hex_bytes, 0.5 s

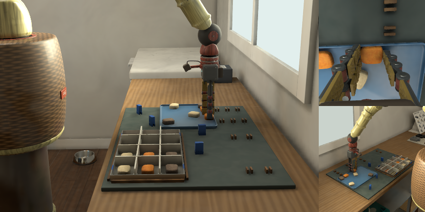R 172 442 1438, 0 100 0, -1 0 -100, 40. Camera 487, -1 28 96, 100 2 0

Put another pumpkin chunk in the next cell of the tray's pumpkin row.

606ABA5AD800800800B86
